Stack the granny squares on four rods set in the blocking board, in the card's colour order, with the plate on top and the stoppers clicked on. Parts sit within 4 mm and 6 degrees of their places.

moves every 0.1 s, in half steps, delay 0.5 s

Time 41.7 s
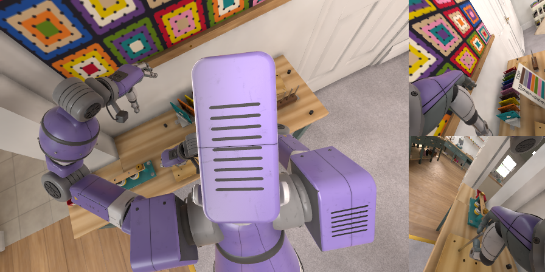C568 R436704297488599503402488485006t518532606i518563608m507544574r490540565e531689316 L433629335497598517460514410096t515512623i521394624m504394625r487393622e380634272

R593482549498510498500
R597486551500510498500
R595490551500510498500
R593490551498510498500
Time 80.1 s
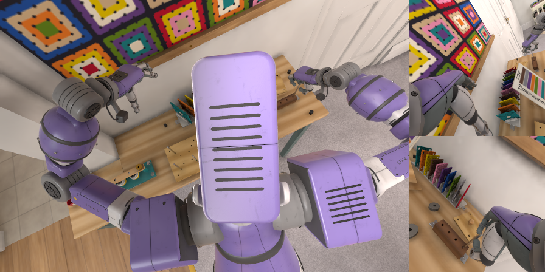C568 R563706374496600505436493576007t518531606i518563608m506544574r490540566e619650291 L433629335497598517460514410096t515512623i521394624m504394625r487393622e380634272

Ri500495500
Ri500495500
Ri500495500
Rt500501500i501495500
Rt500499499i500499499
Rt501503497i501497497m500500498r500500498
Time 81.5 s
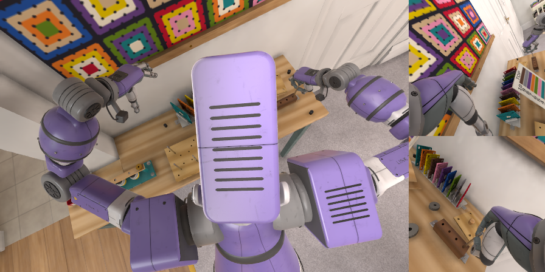C568 R563706374496600505436493576000t518537605i519553607m507544571r490540563e619650291 L433629335497598517460514410096t515512623i521394624m504394625r487393622e380634272

R450460467496492500500
R450476465496492500500m500501498r500501498e496498510
R454486467496492500500
R456488471498492498500
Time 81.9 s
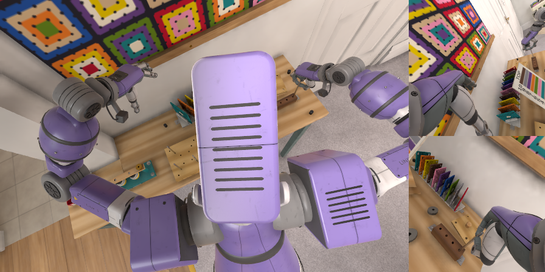C568 R562695373496600506436493576000t517537605i519553608m507544567r490540559e620646290 L433629335496598517460514410096t515512623i521394624m504394625r487393622e380634272

R448488465496490498500m500501499r500502499
R433484455494488500500
R421484447494486500500
R415482443494484500500
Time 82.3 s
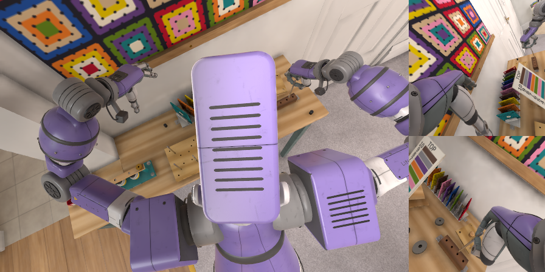C568 R553688367497600503432495573000t517537605i519553608m507544564r490541557e619645292 L433629335496598517460514410096t515512623i521394624m504394625r487393622e380634272

R415482441494484500500
R413482441494486498500
R411482441494484498500
R409482443494484498500
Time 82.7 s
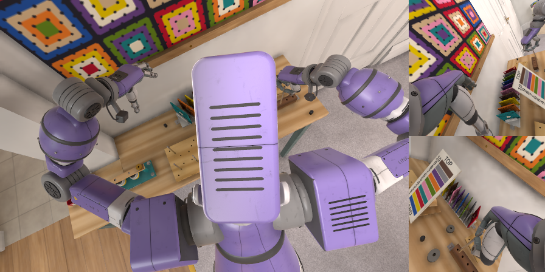C568 R538685356497600500425498566000t517537605i519553608m507546563r490543556e616651297 L433629335496598517460514410096t515512623i521394624m504394625r487393622e380634272

R409486447494486500500
R405490451494486500500
R401498455496488500500
R401506459502490502500
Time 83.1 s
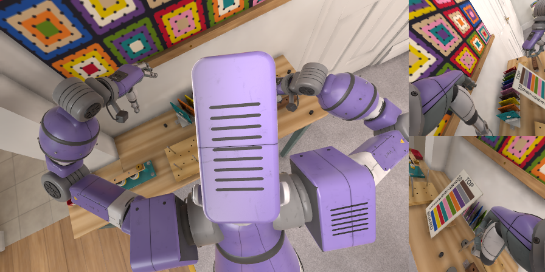C568 R522681345499600496419501559000t517537605i519553608m507546563r490543556e605660309 L433629335496598517460514410096t515512623i521394624m504394625r487393622e380634272

R401514461506492504500
R401518463506492504500
R402522469506492504500
R398524471508492506500
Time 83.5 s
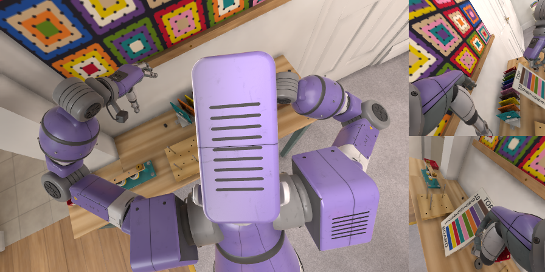C568 R499679333500600492413504549000t517537605i519553608m507546563r490543556e586666323 L433629335496598517460514410096t515512623i521394624m504394625r487393622e380634272

R398528479508494506500
R400534489508494506500
R404542497506494506500e432514493
R414550503506494504500
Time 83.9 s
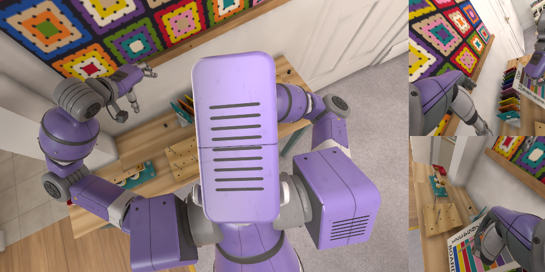C568 R481682326499600495410501544000t517537605i519553608m507546563r490543556e565671330 L433629335496598517460514410096t515512623i521394624m504394625r487393622e380634272

R438552505506496504500
R468550504
R490538502
R500518502t502507497
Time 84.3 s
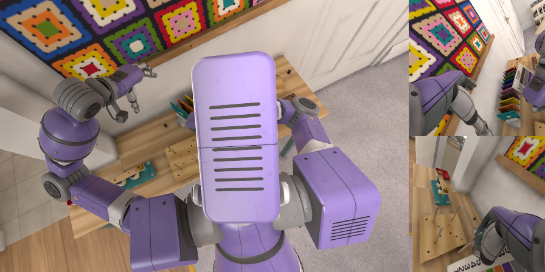C568 R459688322496600500408496540000t517537605i519553608m507546563r490543556e547675329 L433629335496598517460514410096t515512623i521394624m504394625r487393622e380634272

hold
hold
R500500500
hold
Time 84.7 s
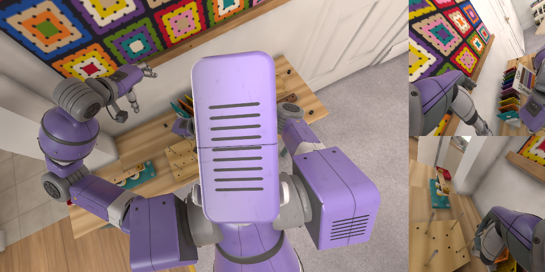C568 R448699323494600503407493537000t517537605i519553608m507546563r490543556e542679327 L433629335496598517460514410096t515512623i521394624m504394625r487393622e380634272

hold
R500504502
R500506504
R500506502
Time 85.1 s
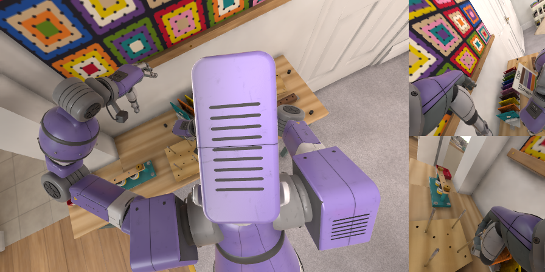C568 R448700323494600503408493537000t518537606i519553608m507546563r490543556e543679326 L433629335497598517460514410096t515512623i521394624m504394625r487393622e380634272

R500506500
R500506500
R500506502
R500506502
R500506500
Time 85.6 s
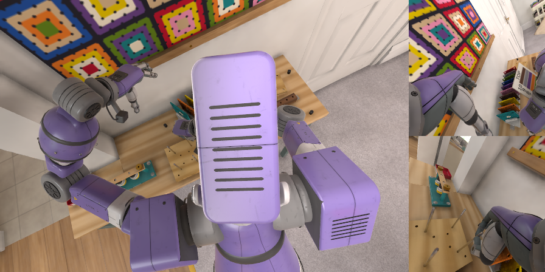C568 R448701323494600503408493537000t518537606i519553608m507546563r490543556e543680326 L433629335497598517460514410096t515512623i521394624m504394625r487393622e380634272

R500506500
R500508500
R500510500
R500510500
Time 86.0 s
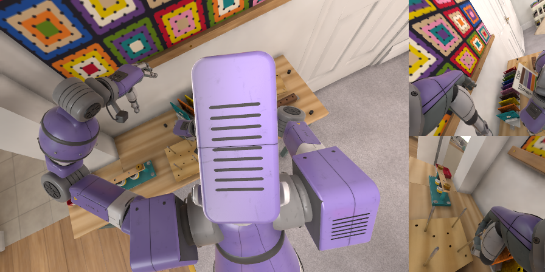C568 R447702324494600503408493537000t518537606i519553608m507546563r490543556e543680326 L433629335497598517460514410096t515512623i521394624m504394625r487393622e380634272

hold
hold
Rt501506498i501493496
hold
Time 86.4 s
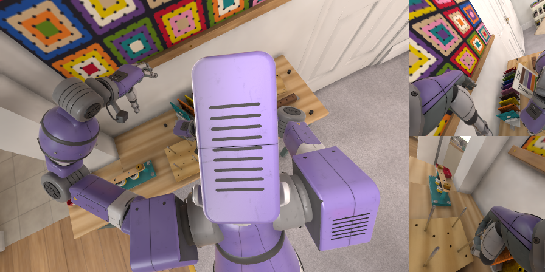C568 R447703323493600503408493537000t518537605i519553608m507546563r490543556e543681325 L433629335496598517460514410096t515512623i521394624m504394625r487393622e380634272

hold
R502510500t502510495i503489493m500499500
R502516500t502514493i503487491
R502520500
R502522500i503486491
R502524500
R502522500
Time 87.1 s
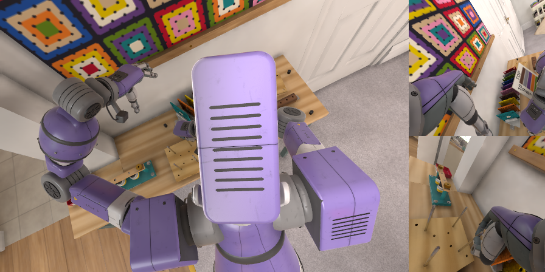C568 R447703323493600503408493537000t518537605i519553608m507545563r490543556e544681325 L433629335496598517460514410096t515512623i521394624m504394625r487393622e380634272

R502518500
hold
hold
hold
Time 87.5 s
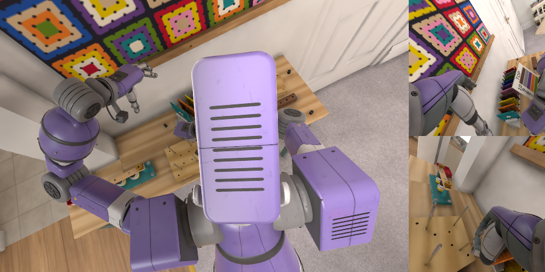C568 R447706323493600503408492537000t518537605i519553607m507545563r490543556e544682324 L433629335496598517460514410096t515512623i521394624m504394625r487393622e380634272

hold
R500500500500500500500
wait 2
R500502500
Rt502513493i503487491
Rt501506497i501494496
Rt500499500i500500501
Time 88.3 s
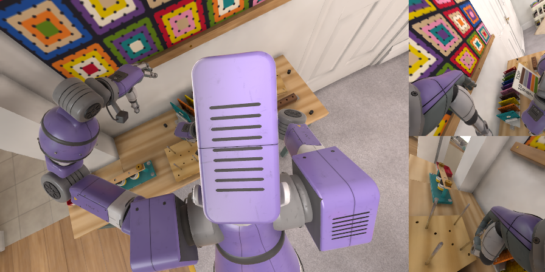C568 R447706323493600503408492537000t518537606i519553608m507545563r490543556e545682324 L433629335496598517460514410096t515512623i521394624m504394625r487393622e380634272

Ri500501500
Rt500498500i500502500
Rt500498500i500502499
Rt500495502i499504500
Rt500495501i499507500m500499505r500498504
Rt500498500m500498507r500497506
Rt500501499i500503500m500499508r500498507
Rm500500506r500499506
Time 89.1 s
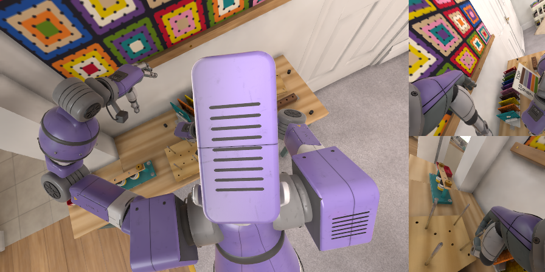C568 R447706323493600503408492537000t518535606i519555608m507545563r490543556e545682324 L433629335497598517460514410096t515512623i521394624m504394625r487393622e380634272

R500494500500500498500r500500504
R500488500m499501502r500500503
R500476498
R498464498m500500501
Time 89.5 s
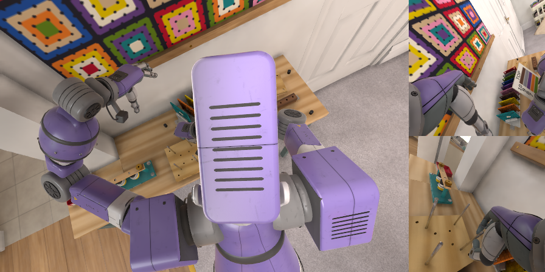C568 R447706323493600503408492537006t518532606i518562608m507543570r490541561e545682324 L433629335497598517460514410096t515512623i521394624m504394625r487393622e380634272

R498460500
R498466500
R498478500
hold
